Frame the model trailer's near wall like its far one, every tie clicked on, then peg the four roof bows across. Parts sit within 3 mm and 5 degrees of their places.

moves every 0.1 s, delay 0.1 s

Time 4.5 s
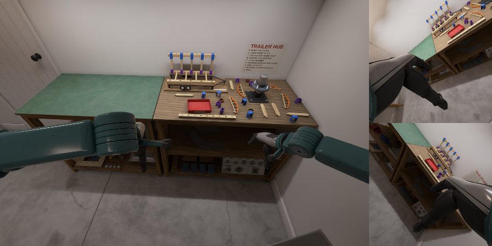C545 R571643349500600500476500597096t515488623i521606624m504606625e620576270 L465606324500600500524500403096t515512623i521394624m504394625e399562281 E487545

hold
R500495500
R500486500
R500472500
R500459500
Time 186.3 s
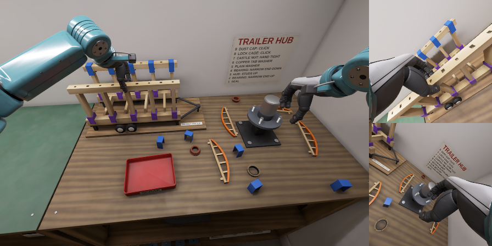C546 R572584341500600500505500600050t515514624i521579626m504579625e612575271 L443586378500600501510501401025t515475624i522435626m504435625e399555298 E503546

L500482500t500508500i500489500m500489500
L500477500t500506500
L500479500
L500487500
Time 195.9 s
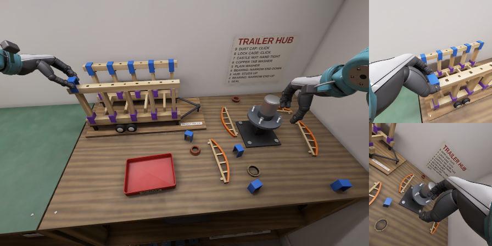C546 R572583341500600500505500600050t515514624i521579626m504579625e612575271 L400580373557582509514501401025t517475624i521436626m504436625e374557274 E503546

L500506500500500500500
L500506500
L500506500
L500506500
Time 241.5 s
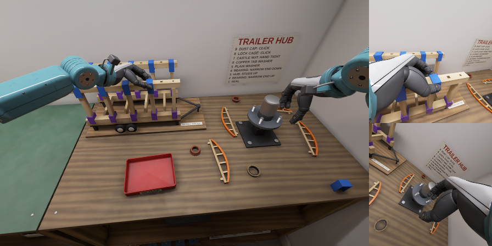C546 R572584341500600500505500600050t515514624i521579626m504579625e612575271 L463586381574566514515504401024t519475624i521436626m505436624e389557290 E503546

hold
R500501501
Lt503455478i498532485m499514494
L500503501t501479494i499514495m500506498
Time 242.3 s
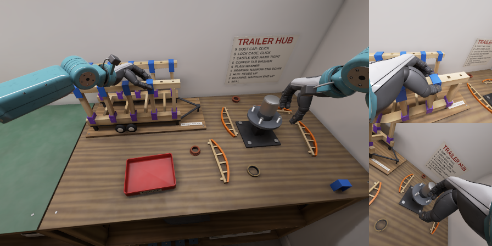C546 R572584341500600500505500600050t515514624i521579626m504579625e612575271 L463586381573566514515504401029t519478624i522434626m505435625e389557291 E503546

L500500500t499503500i500495500m500496500
L495495499t498507499i500489499m500490500
L488489498t497509499i500488499m499487500
L484486497t497505500m499491501
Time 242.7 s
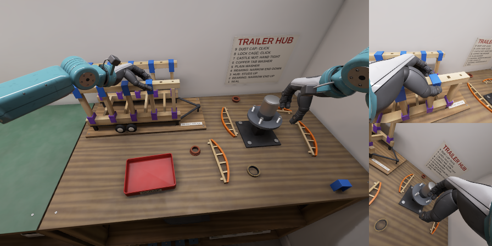C546 R572584341500600500505500600050t515514624i521579626m504579625e612575271 L462586381573567514516504401037t518482624i522429626m505430625e388557290 E503546

L483485497
L489490499
L496496500t500499500
Lt500499500
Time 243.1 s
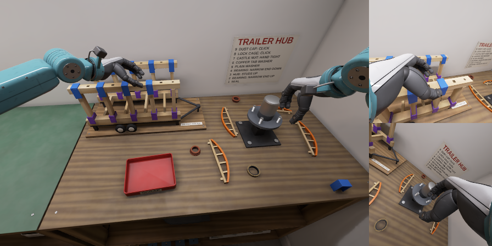C546 R572584341500600500505500600050t515514624i521579626m504579625e612575271 L456580380573567514516504401051t515487624i522420625m504421626e385554288 E503546

hold
Rt500498500i500502500m500502500 L499500499
R505504496501504501500t500496500i500504500m500504500 L495497496499501503500
R512508491503509503500 L490493492499501507500
R525516483506519506500 L481487483499503513500
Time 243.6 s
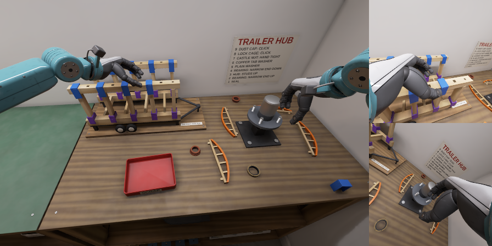C546 R573585341500600501507499600053t515513624i521581626m504581625e612575270 L455580379572568513515503401051t515486624i522420625m504421626e384554287 E503546

R536524475509528509500 L471484475498504519500
R541528470511532510500 L464485470498504520500
R540528469511532510500e521496437 L463489469498504517500e480483476
R538528470510532509500 L463494469498503516500e480486473
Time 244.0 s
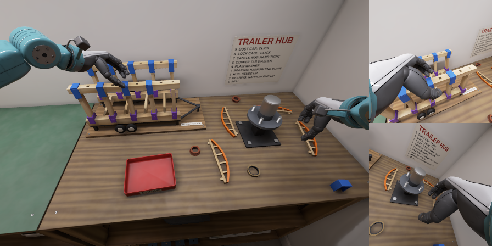C546 R588595331490598517548490587057t515511624i521583626m504583625e623578243 L441574368552585509509505401051t515486624i522420625m504421626e375545278 E503546

R538528472510532509500 L462498469498503516500
R539529471510532510500 L462500469498504516500
R541532468511534511500 L461503467498504517500
R543534466511536511500 L460508467498504518500
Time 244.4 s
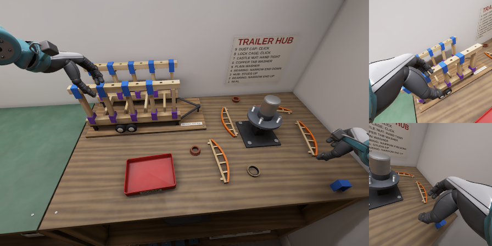C546 R602605321488593535579488560057t515511624i521583626m504583625e623580226 L426574356534594505504504400051t515486624i522420625m504421626e370543269 E503546

R543535467510536511500 L463516469498504519500
R538535470509532510500 L470521474497504518500
R528535478507524507500 L480519483498503514500
R516532487504515504500e478516488 L488513490499502509500
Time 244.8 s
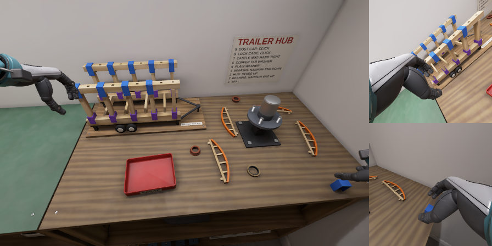C546 R622619307497583555600498509057t515511624i521583626m504583625e607596206 L409581342506600501497501400051t515486624i522420625m504421626e365543256 E503546

R506524494501507502500e489508495 L495507496499501505500
R501515498
R500507500
hold
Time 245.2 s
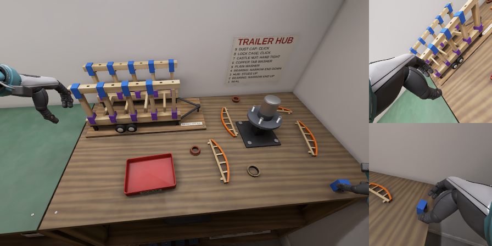C546 R625628305500582557600500500057t515511624i521583626m504583625e604598205 L406583340499600500496500400051t515486624i522420625m504421626e364543255 E503546

R500501500
hold
hold
R501503503t500502500i500499500m500499500
R502507505t500506500i500495500m500495500
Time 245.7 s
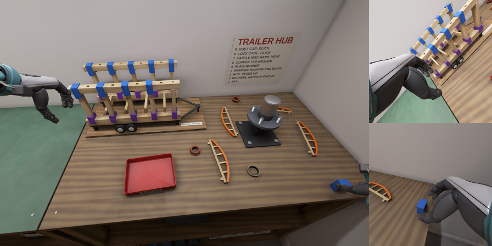C546 R625628305500582557600500500057t515511624i521583626m504583625e604598205 L407583340500600500496500400051t515486624i522420625m504421626e364543256 E503546

R502511508
R502513510501500500500t500505500i500495500m500495500
R501512509t500504500i500495500m500496500
R500509506t500504500i500494500m500496500
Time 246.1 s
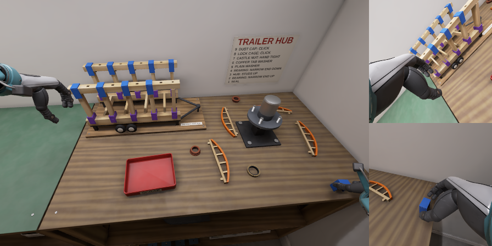C546 R626632308500582557600500500047t515516624i521578626m504578625e603600208 L407583340500600500496500400051t515486624i522420625m504421626e364543256 E503546

R499505503i500494500m500496500
Rt500504500i500494500m500496500
Rt500504500i500494500m500496500
Rt500504500i500494500m500496500
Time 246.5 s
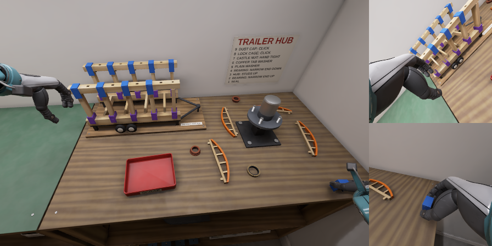C546 R626635310500582558600500500037t515520624i521571626m505573625e602601209 L407583340500600500496500400051t515486624i522420625m504421626e364543256 E503546

Rt500504500i500494500m500496500
Rt500504500i500494500m500496501
Rt500499500i500499500m500496501
Ri500500499m500495500
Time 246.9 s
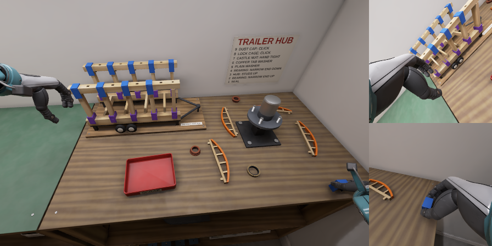C546 R626635310500582558600500500029t515523625i521566626m505568625e602601209 L407583340500600500496500400051t515486624i522420625m504421626e364543256 E503546

Rt500502500i500497499m500499500
Rt500511498i500491498m500498499
Rt501519496i499487497m500497498
Rt502523493i499485495m500494497
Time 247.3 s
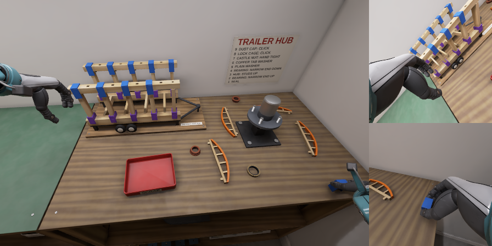C546 R626635310500582558600500500028t515522625i521564626m505566626e602601209 L407583340500600500496500400051t515486624i522420625m504421626e364543256 E503546

R501499500t502522494
R501494500i499485495
R499486500e507494501
R495475501500499501500
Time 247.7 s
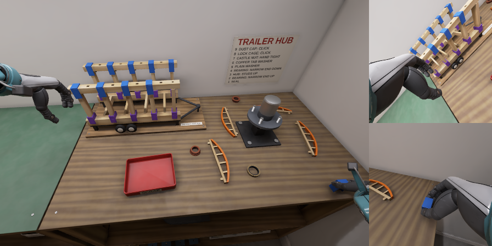C546 R626634310500582558600500500026t515524624i521564626m504566625e602601209 L407583340500600500496500400051t515486624i522420625m504421626e364543256 E503546

R489466503499497503500
R475466506498493507500
R461469509498489510500e512494515
R451473512498486513500e511495520
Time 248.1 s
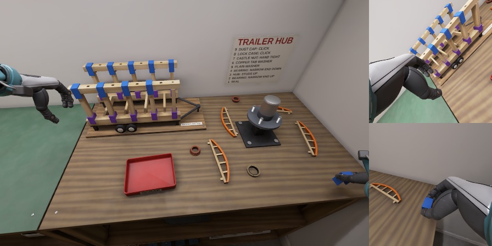C546 R620622311493582557600505504026t515524624i521564626m504566625e607598212 L407583340500600500496500400051t515486624i522420625m504421626e364543256 E503546

R446476514497484515500e509498527
R444477516498482514500e506500532
R444477519499480512500e504501535
R444477522501479510500e501501539
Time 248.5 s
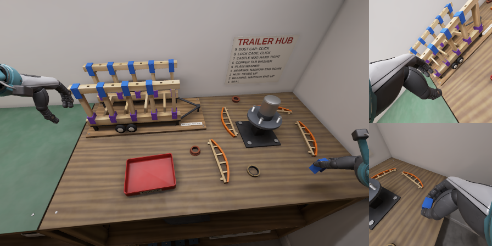C546 R594609317462579548592526529026t515524624i521564626m504566625e611597226 L407583340500600500496500400051t515486624i522420625m504421626e364543256 E503546

R445478525502478509500e497501541
R445478526503478508500e493501543
R444478526503478507500
R445479528503478506500
